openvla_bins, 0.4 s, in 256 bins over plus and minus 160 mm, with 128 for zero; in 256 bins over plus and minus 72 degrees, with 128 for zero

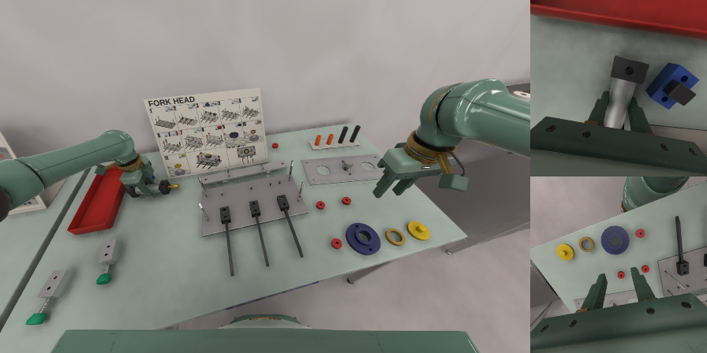R 299 35 428, 0 66 75, -99 11 -10, 43. L -434 47 668, -1 67 74, -13 -73 67, 33. Base. Head 0 49. Camera 555, 0 -66 -75

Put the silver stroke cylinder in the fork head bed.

128 128 128 128 128 128 99 128 108 106 128 128 128 0 128 128 128 128 128
